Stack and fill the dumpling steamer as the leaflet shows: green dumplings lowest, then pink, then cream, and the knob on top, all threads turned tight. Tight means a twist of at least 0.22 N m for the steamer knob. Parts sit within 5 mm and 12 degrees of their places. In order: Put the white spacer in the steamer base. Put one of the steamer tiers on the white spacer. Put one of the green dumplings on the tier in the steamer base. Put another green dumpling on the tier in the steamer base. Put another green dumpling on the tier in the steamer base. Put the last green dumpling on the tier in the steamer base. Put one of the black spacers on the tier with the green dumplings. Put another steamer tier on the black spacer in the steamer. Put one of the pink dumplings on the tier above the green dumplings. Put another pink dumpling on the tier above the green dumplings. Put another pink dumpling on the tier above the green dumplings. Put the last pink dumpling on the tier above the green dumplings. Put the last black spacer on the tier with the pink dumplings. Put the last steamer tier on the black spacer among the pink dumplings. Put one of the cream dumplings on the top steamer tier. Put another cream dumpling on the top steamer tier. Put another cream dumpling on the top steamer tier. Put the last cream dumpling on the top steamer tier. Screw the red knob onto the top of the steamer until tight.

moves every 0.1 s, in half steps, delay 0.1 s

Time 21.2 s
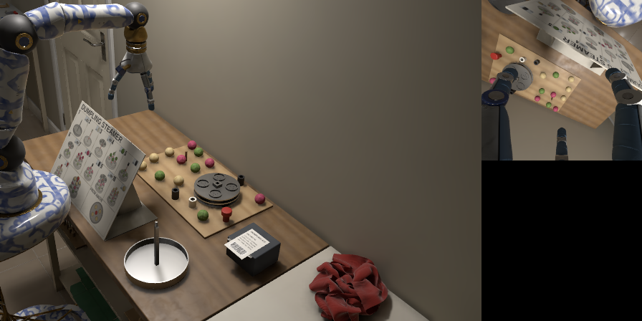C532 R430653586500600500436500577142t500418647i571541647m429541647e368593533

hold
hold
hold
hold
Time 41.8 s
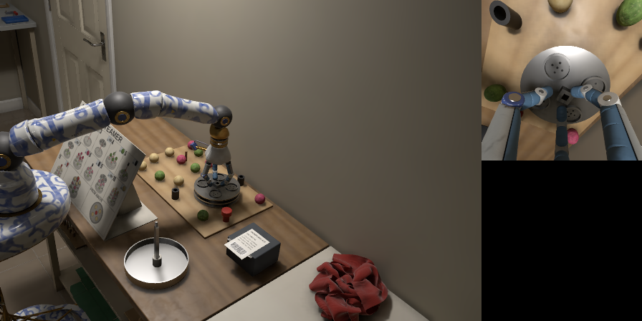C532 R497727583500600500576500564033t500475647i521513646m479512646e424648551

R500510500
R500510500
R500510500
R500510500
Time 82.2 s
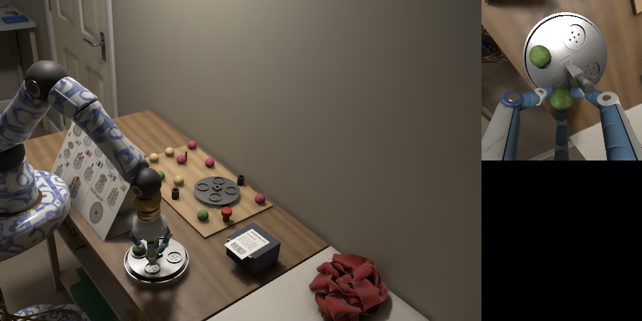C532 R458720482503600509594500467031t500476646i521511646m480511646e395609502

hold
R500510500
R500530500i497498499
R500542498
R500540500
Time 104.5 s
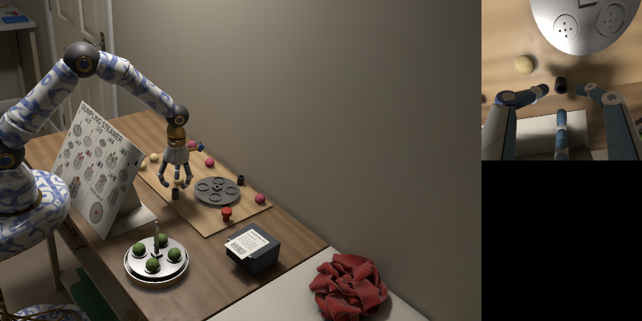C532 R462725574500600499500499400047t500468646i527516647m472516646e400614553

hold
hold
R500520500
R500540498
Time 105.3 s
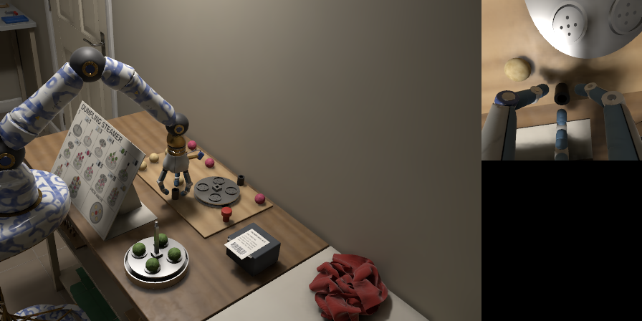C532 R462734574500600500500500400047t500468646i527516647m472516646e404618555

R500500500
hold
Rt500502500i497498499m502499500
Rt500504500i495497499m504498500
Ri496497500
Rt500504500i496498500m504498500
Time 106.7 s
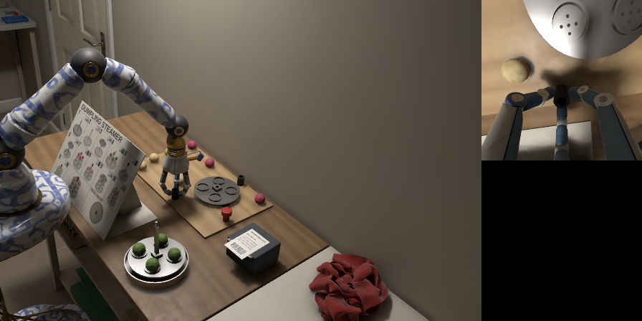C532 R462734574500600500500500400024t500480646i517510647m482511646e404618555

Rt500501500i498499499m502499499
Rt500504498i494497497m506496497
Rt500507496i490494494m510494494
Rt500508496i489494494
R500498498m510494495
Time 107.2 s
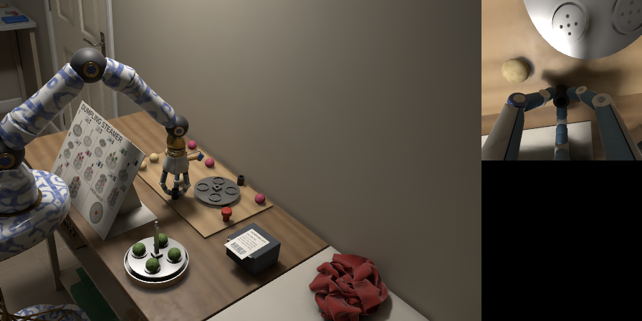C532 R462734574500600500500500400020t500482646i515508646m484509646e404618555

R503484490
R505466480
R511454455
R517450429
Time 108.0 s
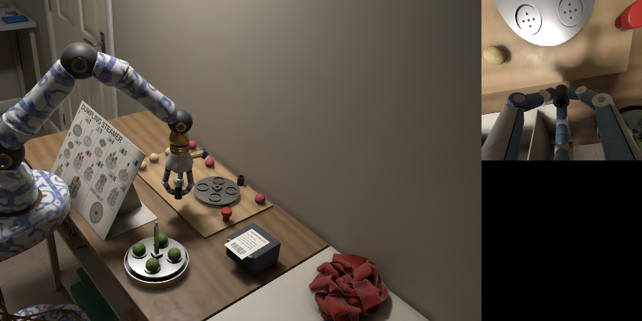C532 R467719556500600500500500400020t500482646i515508646m484509646e401611544

R521448409
R515448409
R501448410
R485448411
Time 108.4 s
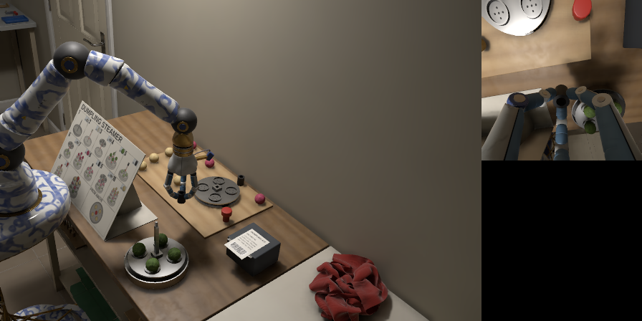C532 R472708537500600500500500400020t500482646i515508646m484509646e399608536

R472448414
R470448414
R468450413
R468450413
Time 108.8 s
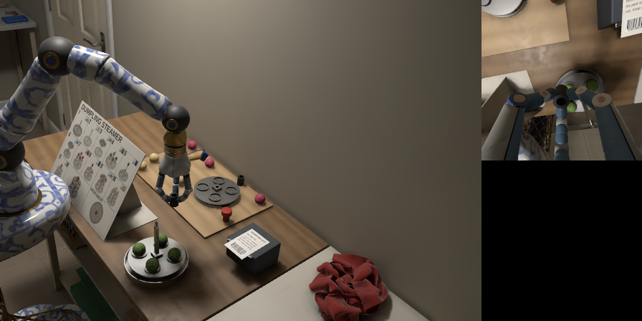C532 R467697518500600500501500400020t500482646i515508646m484509646e393603528

R470452418
R471458426
R478478442
R487498463
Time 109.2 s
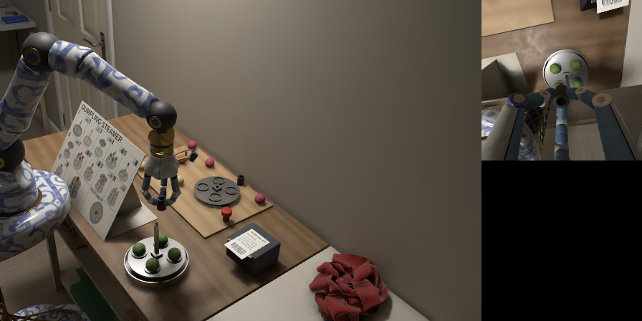C532 R460686499501600500501500400020t500482646i515508646m484509646e386599522

R495506484
R498502496
Ri490496496
hold
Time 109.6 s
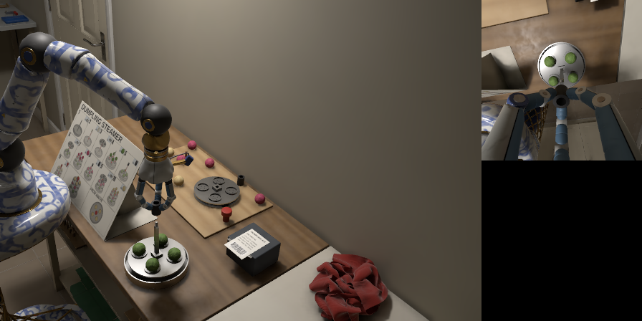C532 R459687495500600500501500400020t500482646i515508646m484509646e386599521

R500502500
R502514498502500500500
R502526498
R502530498502500498500
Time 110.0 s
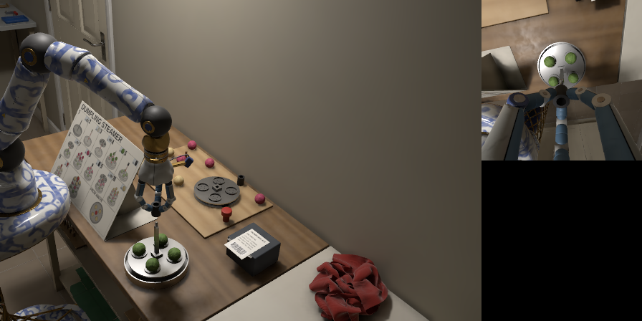C532 R459689495500600501500501400020t500482646i515508646m484509646e387599521

R500524500
R498514500
Re499500492
hold
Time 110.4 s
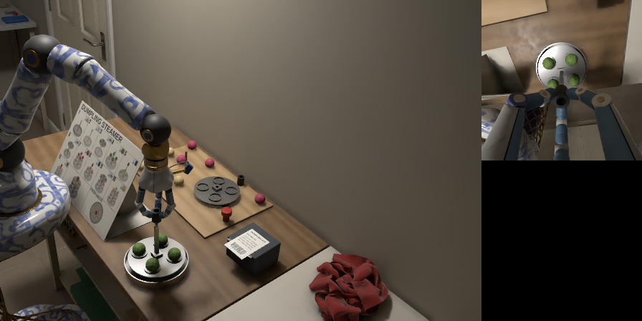C532 R459693495501600501501501400020t500482646i515508646m484509646e388600520

hold
hold
R500502500
R500506500
R500508500
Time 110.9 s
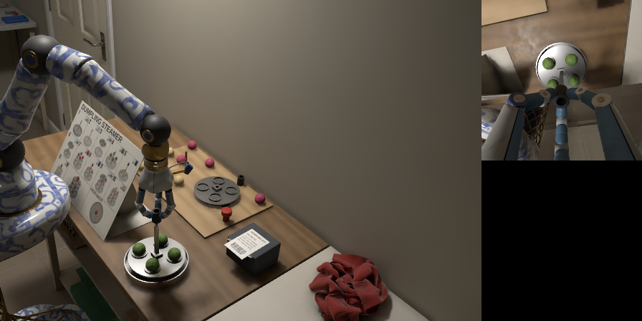C532 R459694495501600501500501400020t500482646i515508646m484509646e388600520

R500510502
R500512500
R500512500
R500510500
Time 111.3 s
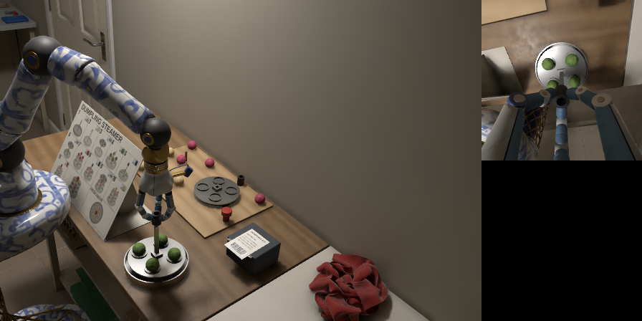C532 R459696495501600501500501400020t500482646i515508646m484509646e389601520

R500510500
R500512500
R500512500
R500510500
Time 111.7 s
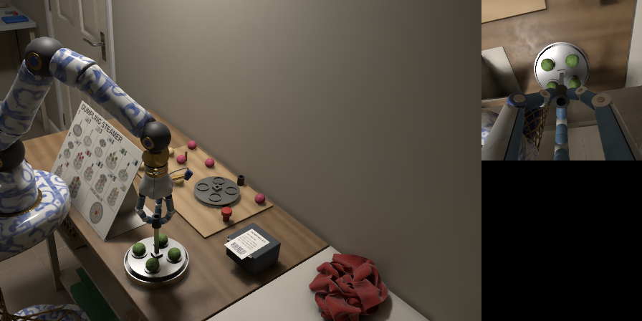C532 R459699495501600501501501400020t500482646i515508646m484509646e390601520

R500510500
hold
hold
hold
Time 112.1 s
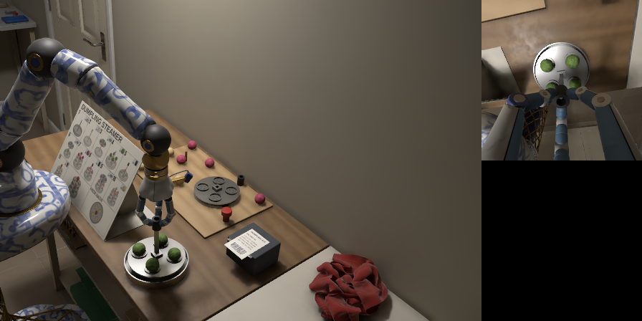C532 R459700495501600501501501400020t500482646i515508646m484509646e390602520

R500522500
R500546500
R500562500
R500568500
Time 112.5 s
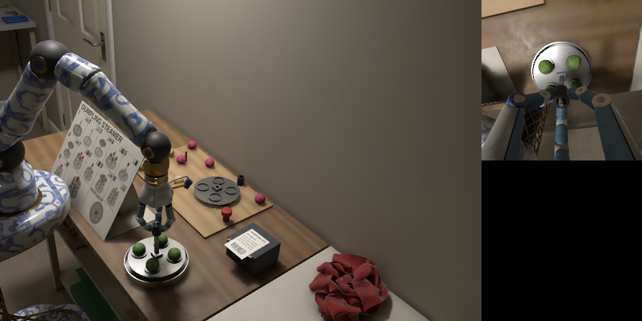C532 R459709495500600501500501400020t500482646i514508646m484509646e394604519

R500566500
R500556500
R500544500
R500532500
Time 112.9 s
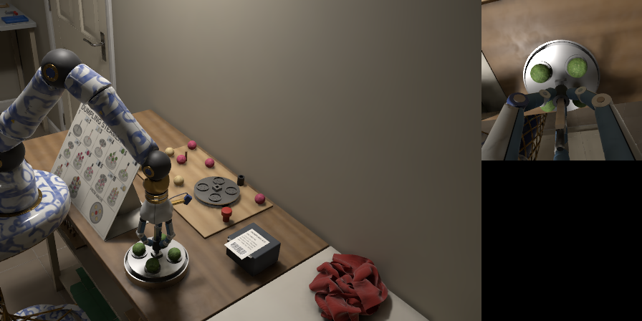C532 R459721495500600501500501400020t500482646i514508646m484509646e400608518

R500518500
hold
Ri491495495m511495495
hold
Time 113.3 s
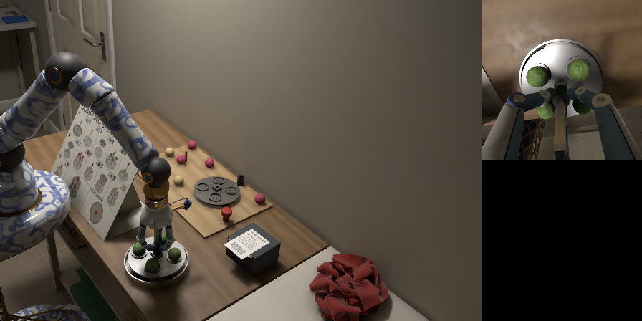C532 R459723495501600501500501400020t500482646i514508646m484509646e401609518

Rt500505498i493496497m508497497
Rt500502499i497499499m503499499
R500498500t500499500i500501500m499500500
Ri501501500m499500500
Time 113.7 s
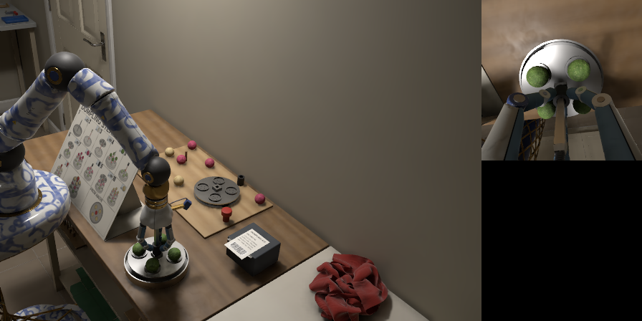C532 R459723495501600501500501400022t500481646i515509647m483510646e401609518

Rt500498500i501501500m498500500
Rt500497500i502501500m498501500
Rt500494500i506504500m495503500
hold
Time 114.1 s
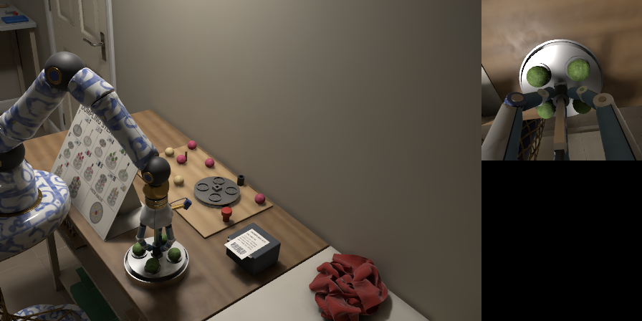C532 R459723495501600501500501400026t500479646i517510647m481511646e401609518

Ri505503500m497502500
hold
Rt500499500
hold
R500496500
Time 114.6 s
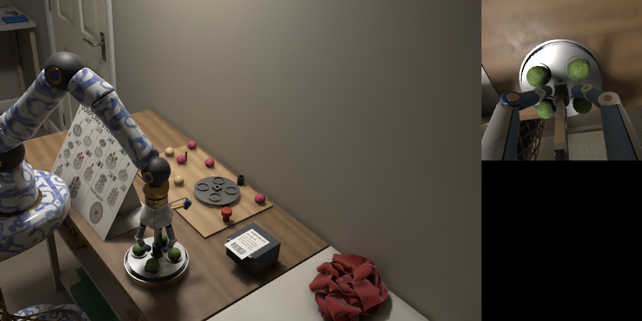C532 R459723495501600501500501400036t500474646i522513647m477513647e401609518

R500480500
R500460500
R500434502
R501416508500498500500
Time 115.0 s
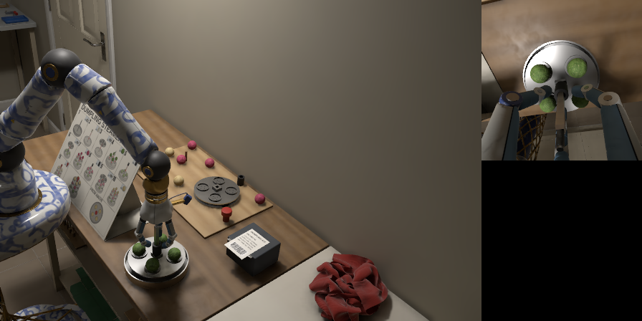C532 R459717495501600501501501400036t500474646i523513647m477513647e398607519

R502410524500494502500
R505416542500492502500
R511440569500488502500
R513470587500482500500
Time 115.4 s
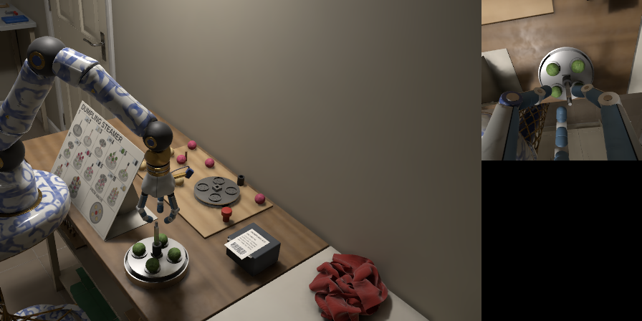C532 R460698504501600501507501400036t500474646i523513647m477513647e389601523

R517498598500480500500
R515518597500482502500
R517528596500482502500
R521530596500480500500
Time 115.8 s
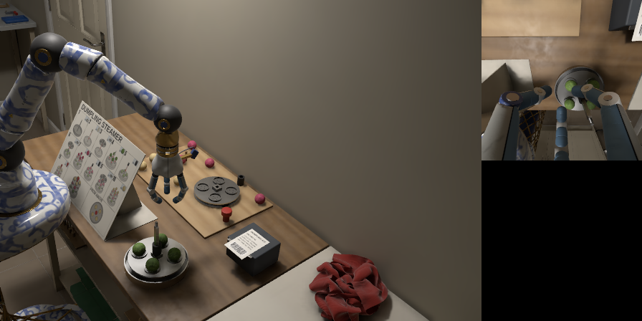C532 R463700522500600500519500402036t500474646i523513647m477513647e390601528

R525530594502480498500
R527532592502480498500
R533532591500480500500e538530527
R540532587500482500500
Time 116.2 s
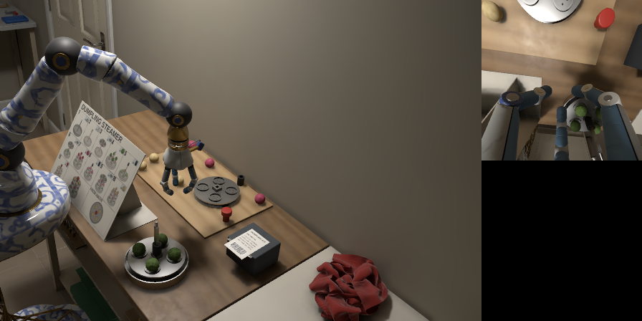C532 R470707545500600500535500406036t500474646i523513647m477513647e398607536

R544532584500482498500
R548532584500480498500
R552532582500480498500
R556532578500482498500
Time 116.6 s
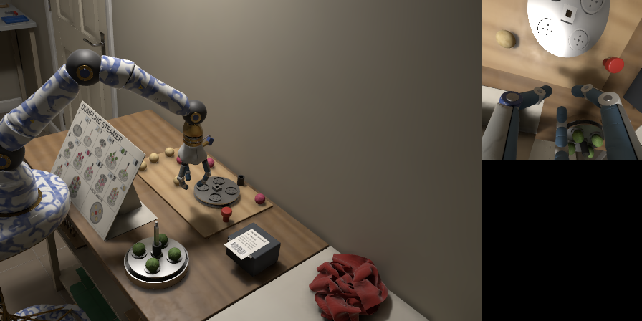C532 R478713560500600500546500411036t500474646i523513647m477513647e405615542

R558532577500482498500
R559532575500480500500
R555534570500482498500
R549534564502484498500
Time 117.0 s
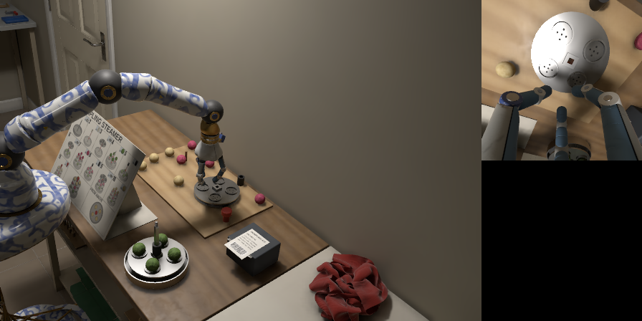C532 R490720577499600499558500419036t500474646i523513647m477513647e416631550

R535530545502488498500
R522526526500494498500
R511514511
hold
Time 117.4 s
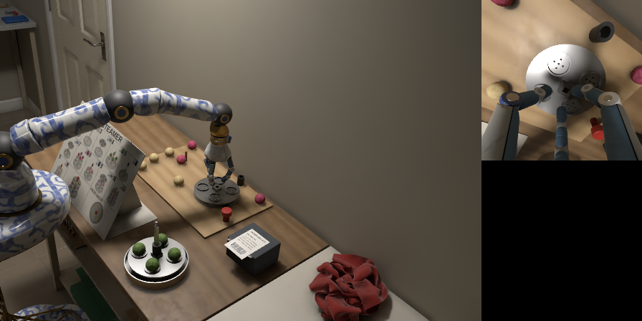C532 R497726586499600499564500423036t500474646i523513647m477513647e423648556

hold
hold
hold
R500500500t500501500i499499500m501500500
R500504500t500502499i496497498m504498498
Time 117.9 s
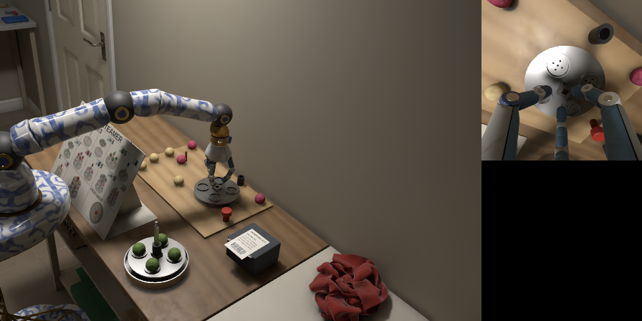C532 R497726586500600499564500423036t500474646i523513647m477513647e423649556

R500508500t500501500i499499500m501500500
R502510500t500502500i497498499m503498499
R502510500t500504499i494497498m506496498
R500512500t500500501i501501501m499500501
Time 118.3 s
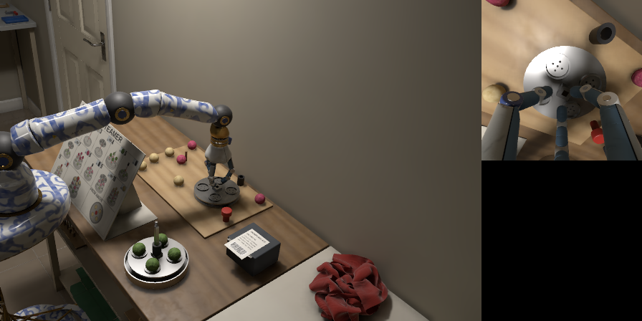C532 R497728586500600499564500423032t500475646i521512646m479512646e423650556

R498512500
R500510500
R500508500
R500510498
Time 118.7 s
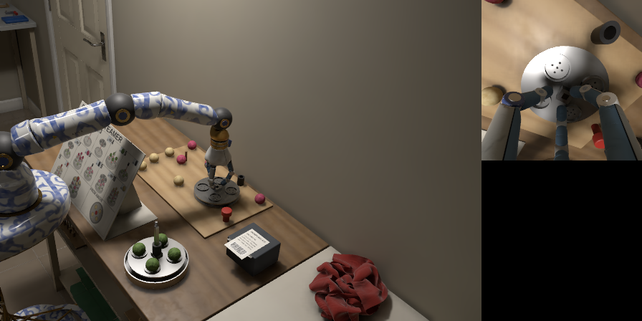C532 R497730586500600499564500423032t500475647i521512647m479512647e423651556

R500510500
R500510500
R500510500
R500508500
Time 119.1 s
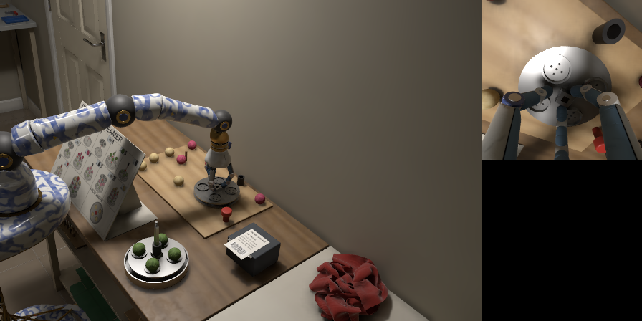C532 R497732586500600499564500423033t500475647i521512647m479512647e424652556

R500508500
R500500500
hold
hold
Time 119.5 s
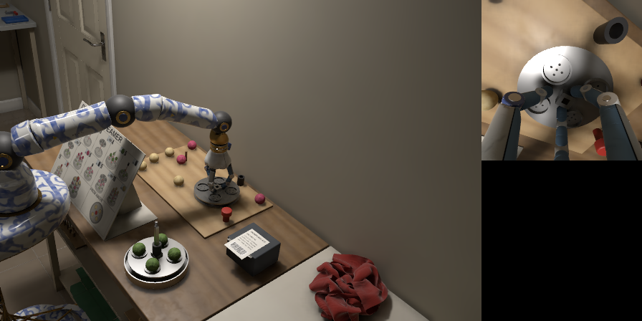C532 R497733586500600500564500423033t500475647i521513647m479512647e424652556

Ri501500500
Rt500499500
hold
Rt500505500i496497500m504498500
Rm505497500
Rt500505500i495497500
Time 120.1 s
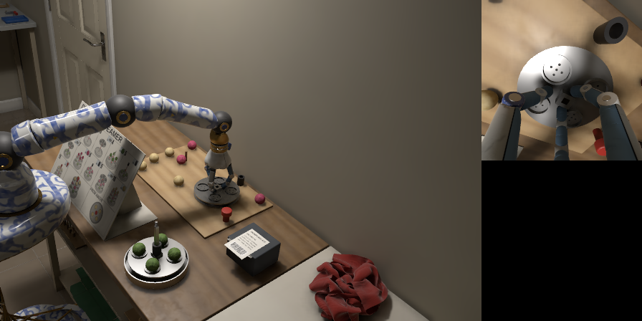C532 R497733586500600499564500423029t500478647i520511647m480511647e424652556

Rt500505500i498499500m501500500
Rt500505500i499500499
Rt500505500
Rt500505500
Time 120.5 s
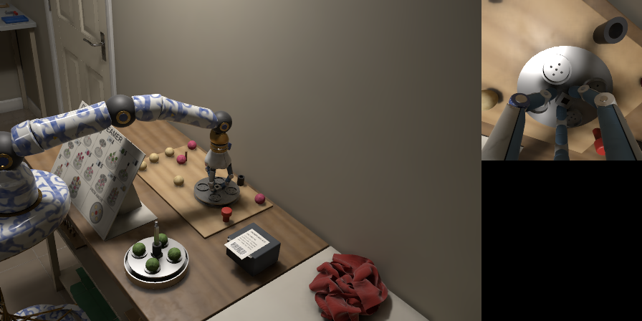C532 R497733586500600499564499423024t500484647i519511647m480511647e424652556

Rt500505500i499500500
Rt500505500
Rt500505500
Rt500506497i491495496m510494496
Rt500513492i481489490m520488489
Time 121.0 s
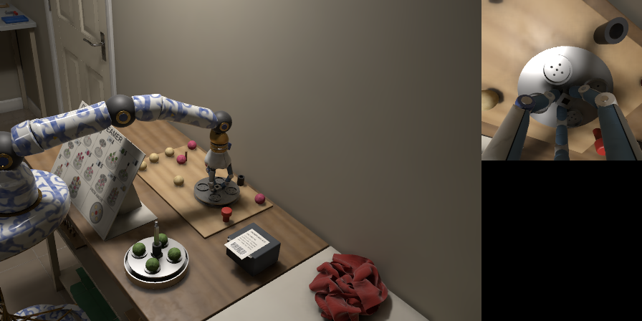C532 R497733586500600499564500423022t500489647i519511647m480512647e424652556

Rt500519487i473485482m528484481
Rt500517489i475487484m526487483
R500490500t500510494i481493490m520493490
R500472500t500509495
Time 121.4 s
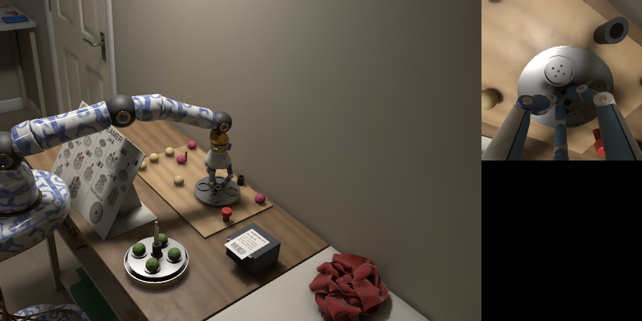C532 R497733586500600499564500423014t500493644i517507645m482507645e424652556

R496448494i481494490
R488424477i480494490
R479414458t500511494i478493489m523492488
R468422439t500513492i475492486m526491485
